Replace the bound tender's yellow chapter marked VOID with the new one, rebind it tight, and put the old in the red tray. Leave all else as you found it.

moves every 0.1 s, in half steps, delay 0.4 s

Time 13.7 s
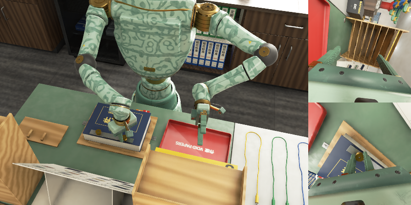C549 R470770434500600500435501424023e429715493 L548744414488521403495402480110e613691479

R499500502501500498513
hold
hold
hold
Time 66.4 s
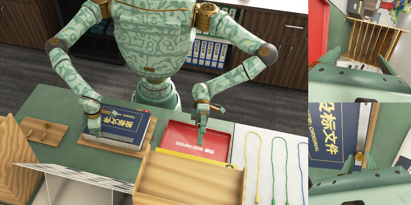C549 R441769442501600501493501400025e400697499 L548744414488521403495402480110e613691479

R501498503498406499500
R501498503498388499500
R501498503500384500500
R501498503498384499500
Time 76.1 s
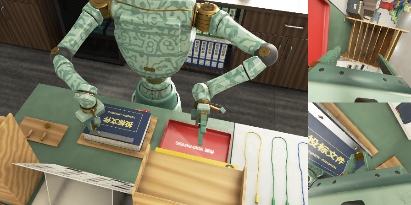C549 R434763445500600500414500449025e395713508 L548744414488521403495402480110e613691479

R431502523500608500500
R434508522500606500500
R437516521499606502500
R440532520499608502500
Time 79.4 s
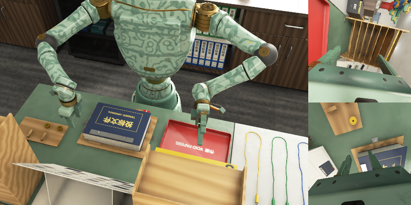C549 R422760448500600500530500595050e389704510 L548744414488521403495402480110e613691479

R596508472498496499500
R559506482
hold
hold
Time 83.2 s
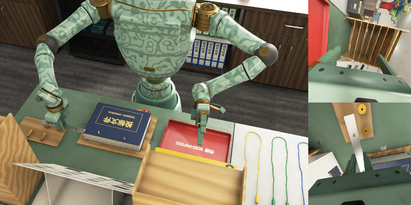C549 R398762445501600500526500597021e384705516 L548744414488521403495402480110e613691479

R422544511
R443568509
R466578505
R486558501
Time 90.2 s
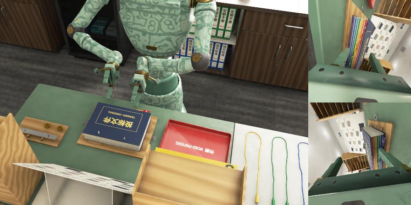C549 R446760495491508401502600508110e396743595 L478770484475534409491406468061e555726511

hold
R499500502 L503500499
hold
L500498500
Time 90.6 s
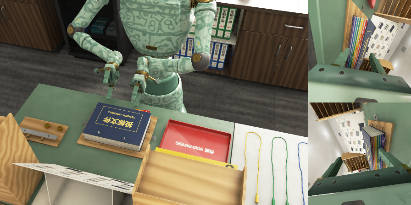C549 R446760495491508401502600508110e396743595 L478770484475534409491406467061e555726510

hold
hold
L490502477
L481504454
L482502457
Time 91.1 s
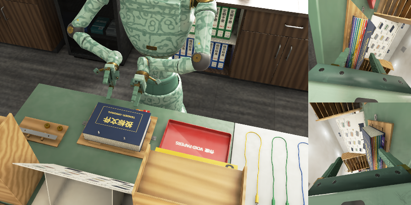C549 R446760495491508401502600508110e396743595 L478770484475534409491406467061e555726510

L488500471502500501500
L495494484
L499494493
L499494497
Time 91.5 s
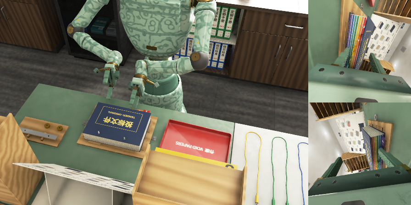C549 R446760495491509401502600508110e396743595 L475770476475534409491406468061e553724509

L499494497
L498494495
L497494489
L497496489e494488494
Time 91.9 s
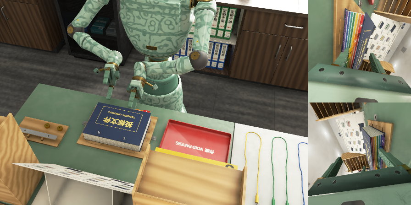C549 R446760495491509401502600508110e396743595 L474770474475534409491406467061e552722508

L496494486
L498488487
L498484490
L498480490
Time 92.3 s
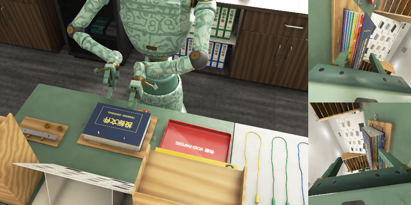C549 R446760496491508401502600508110e396743595 L474769473475535410491406466061e552721508

L499478488
L499478488
L499480488
L499486488
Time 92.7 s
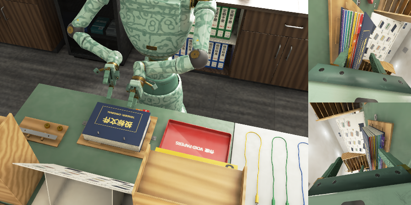C549 R446760496491508401502600508110e396743595 L474767473475536410490407465062e552720507

hold
hold
R494498481 L498494490
R489498460
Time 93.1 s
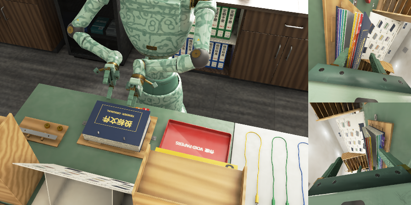C549 R446760496491508401502600508110e396743595 L474764472475536410490407465062e553718507

R489498453501500498500
R488498458
R492498464
R494500472
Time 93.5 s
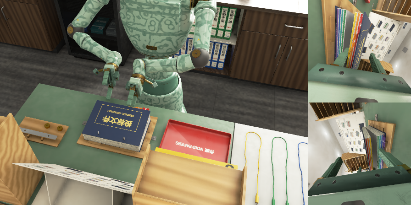C549 R445760491491508401502600508110e396742593 L474764472475536410490407465062e553718507

R497500476
R499500477
R499498486
R500496496
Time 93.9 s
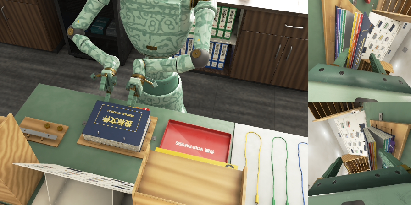C549 R443760483491509401503600508110e397742588 L474764472475536410490407465062e553718507

R500496500
hold
hold
hold
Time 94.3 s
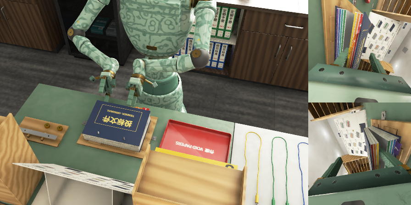C549 R443759480491509401503600509110e398742586 L474764472475536410490407465062e553718507

hold
hold
R498502499
hold
hold
R501500498
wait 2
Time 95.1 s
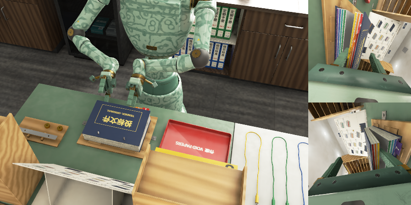C549 R443759480491509401503600509110e398742586 L474764472475536410490407465062e553718507

R500500500 L500496496
L502496501
L503496506
L505494512
L505486512490500502500
L502478508485500503500
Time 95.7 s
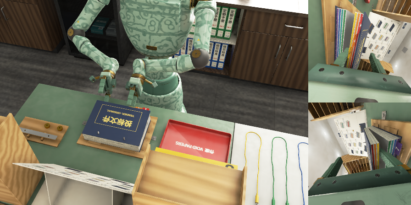C549 R443759480491509401503600509110e398742586 L474764473475535410491406466061e553719507

L501474507484500505500e496502503
L500474504484500505492
L493486496489502503500
L485504485496506503485
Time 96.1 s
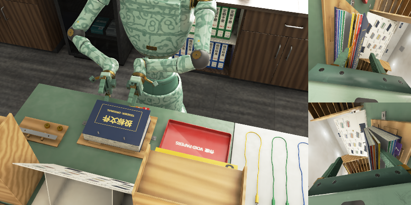C549 R443760480491509401503600509110e398742586 L474762474475529408492404472061e554721507

L478510477499508502500
L476510473499508502493
L473510470500510504500
L472510472501510503494
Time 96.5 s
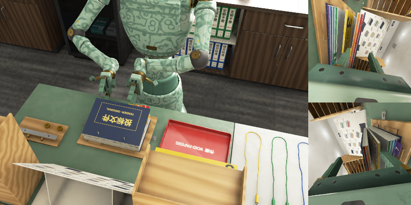C549 R443759480491509401503600509110e398742586 L473760473472521406494402479047e552720507

L472508472501510503500e480478494
L474508473501510503494
L483508484499508502500
L496504495499502502493
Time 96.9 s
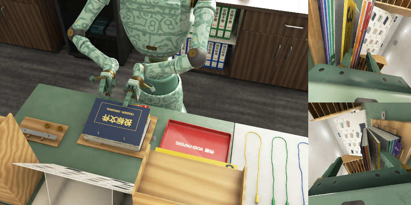C549 R443759480491509401503600509110e398742586 L467763468466521408494402480035e549717507

L500502500500500500500
L502502501500500500494
L501504503
L501504503
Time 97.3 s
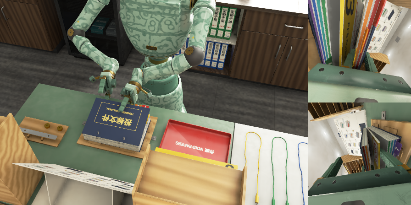C549 R443759480491509401503600509110e398742586 L464765464461521410494402480024e546715506

hold
hold
hold
L502498501500500500482
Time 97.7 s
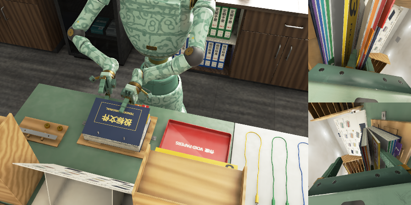C549 R443759480491509401503600509110e398742586 L464766465461521410494402480018e546716507

hold
hold
hold
hold
hold
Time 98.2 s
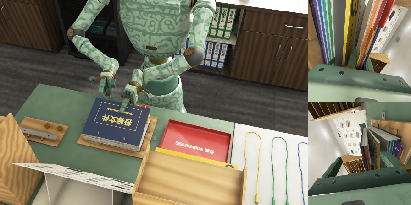C549 R443759480491509401503600509110e398742586 L464766465461521410494402480017e546716507

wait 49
L501492503
L501484503
L501476503
L502470505
L500468504
L500466504e503484495
L501466503
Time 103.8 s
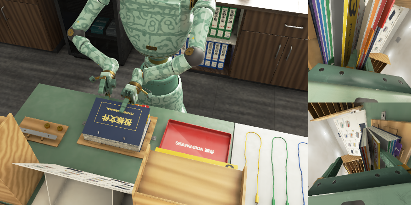C549 R443760480491509401503600509110e398742586 L464765465461523411494403478017e547715506

L500468500
L500470500
L501470503
L501480503
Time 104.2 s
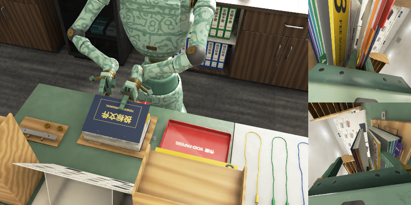C549 R443759480491509401503600509110e398741586 L464759465461523411494403478017e548711505

hold
hold
hold
hold
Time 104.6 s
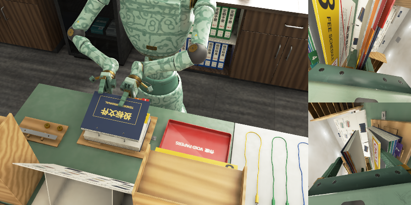C549 R443760480491509401503600509110e398741586 L464754465461522411494403478017e549709504

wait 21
L541494490
L582492478e572482484
L601492472e583474485
L597490475e583476492
L597488479e585476498
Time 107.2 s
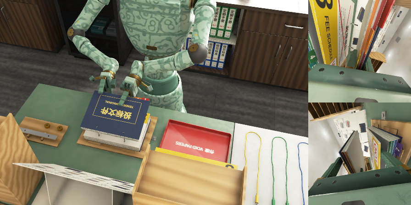C549 R442760480491509401503600509110e398741586 L465754465461522411494403478017e553709503

R503500499500500500478 L599486484e587476503
R517508489503506499500 L600482487e587474510
R533516477504512500469 L600480490e588472517
R540520471506512501500 L600480492e594482527
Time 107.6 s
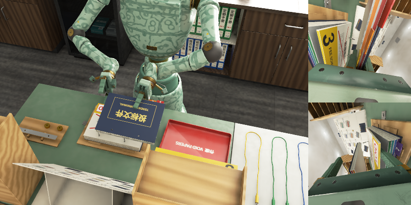C549 R443760480491509401503600509110e398742586 L486753459460522411494403478017e571703501

R538522470507512499476 L599480493e598490536
R535520473505512498500 L599480493e598494545
R532522478506512501475 L599478493e594494554
R524522485504510500500 L599478493e592492562
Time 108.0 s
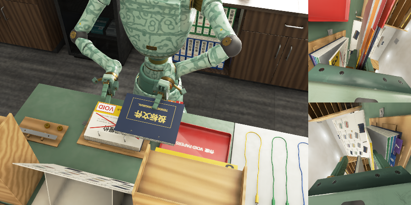C549 R447762476485511402504599511065e407746580 L507750457460522411494403478017e591697504

R514522491503508499500 L599478493e584492567
R506514497 L599480493e574488569
L591480494e562490567
L556486498
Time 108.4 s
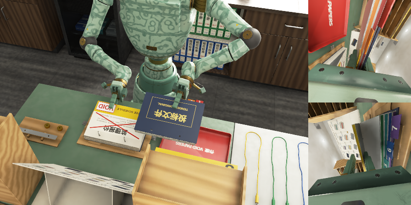C549 R454768470477516404505599515015e418749575 L529747456460522411494403478017e612694516

L518492500
hold
R499500502502500501485
hold
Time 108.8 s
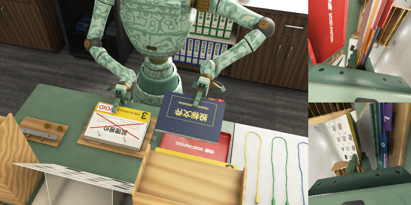C549 R456770469474517405505599516015e421750574 L549744454460522411493403479017e626692529

R502498501500500500500
hold
hold
hold
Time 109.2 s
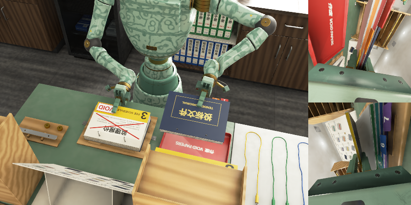C549 R456770469474518405505598517004e421750574 L549744454461522411494403479017e626692529

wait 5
R501488503495498502500
R501478503489498503500
R501470503490500502500
R501468503493500501500e491494495
R499470502 L501494503
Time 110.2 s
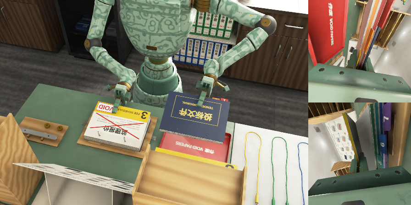C549 R456770469474516405505599516005e421750574 L549744454461522411494403479017e626692529

R499472502495498502500
R499470502
R501470503496500500500
R499482502
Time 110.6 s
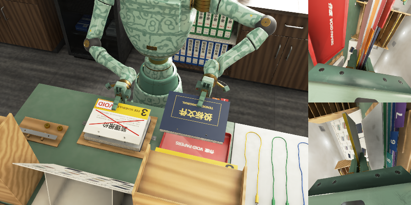C549 R456764469474512404504599511005e419749574 L550744454461522411494403479017e626692529

R499492502
hold
hold
hold
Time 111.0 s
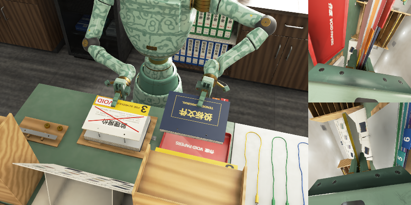C549 R456759470474510404503600509005e418749573 L550744454461522411494403479017e626692529

hold
hold
R500496504
hold
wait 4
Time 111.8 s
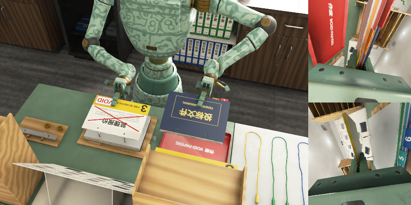C549 R456759470474510404503600509005e418749574 L549744454461522411494403479017e626692529

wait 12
R464496526
R426494549
R413494558e421480560
R413494558e423474559
R416498560e430470565
R417502562e435466567
R418506565e439462567
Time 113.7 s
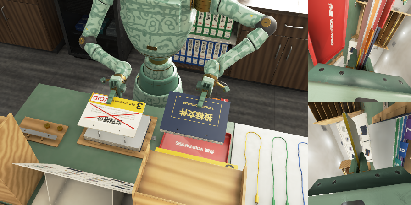C549 R446758476474510404503600509005e407747583 L549744454461522411494403479017e626692529

R420510566e444458568
R421510567
R421510567
R421510567
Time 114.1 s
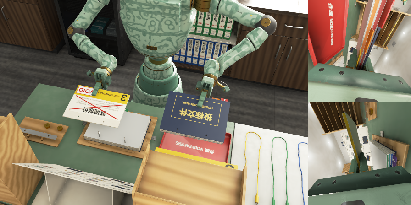C549 R427759489474510404504600509005e392739597 L550744454461522411494403479017e626692529

R421510567
R424510566
R426514567
R434530565499500502500
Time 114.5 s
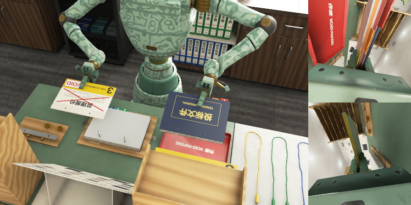C549 R410762504474509404503600509005e381728612 L549744454461522411494403479017e626692529

R448548561496500503500e497486519
R472570549491502504500e513526505
R495578536489502503500
R505558521493500501500
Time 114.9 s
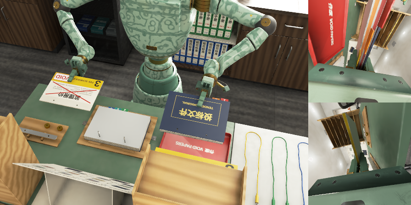C549 R393765518474509404503600509005e376716621 L549744454461522411494403479017e626692529

R502530508496500500500
R500516500497502501500
R500512500497502501500
R501506503497500501500
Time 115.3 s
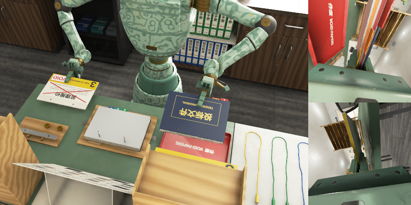C549 R388780528474503403501600503005e380724622 L549744454461522411494403478017e626692529

hold
hold
hold
R500498500
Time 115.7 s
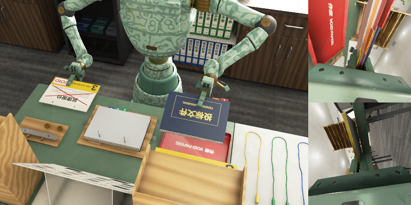C549 R389784528473501404501600501005e382727621 L549744454461522411494403479017e626692529

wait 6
R499498502500500500525
hold
hold
hold
R504500514
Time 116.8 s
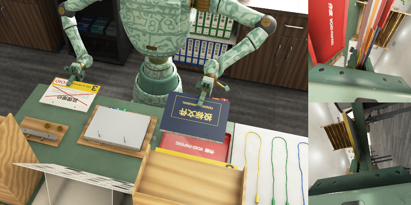C549 R389785528474501404500600501005e382727621 L549744454461522411494403479017e626692529

R512500538
R517502559
R517502566
R516488556500500500507
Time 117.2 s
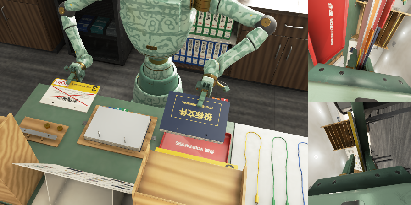C549 R389784528474501404500600501030e382727622 L549744454461522411494403479017e626692529

R508454532505500498500
R500426504508500498507
R494416481505500498500
R489416465505500498507
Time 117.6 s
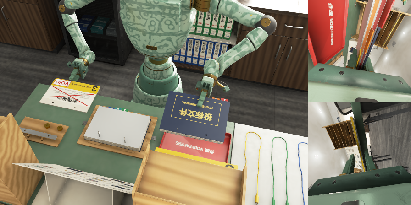C549 R392785540474502404500600502030e381723628 L549744454461522411494403479017e626692529

R486420450505500498500
R485422438505500498505
R487424434505502498500
R493426433503504499503
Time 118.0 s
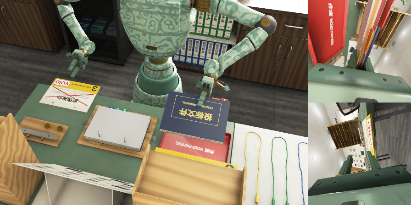C549 R392769540473507404502600507051e375708628 L549744454461522411494403479017e626692529

R502428433503506499500
R511428433503508499500
R520430432500510500500
R527432433500512500500e507552449
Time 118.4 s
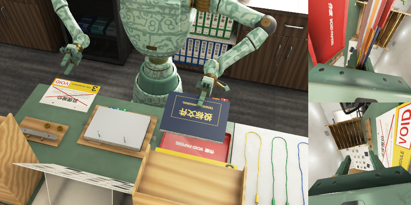C549 R389752526472512405503599511059e372700625 L549744454461522411494403479017e626692529

R528434434500514500500
R534436432500514500500
R536438433500514500500
R535436435500514500500
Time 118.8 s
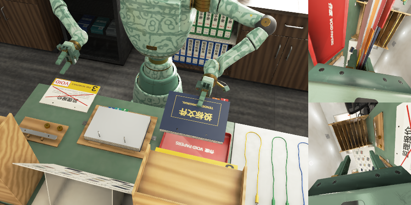C549 R392737510466513407505599512059e373708617 L549744454461522411494403479017e626692529

R535436435498514499500
R535434435498516499500e554534386
R536436436500516500500
R537436434500514500500
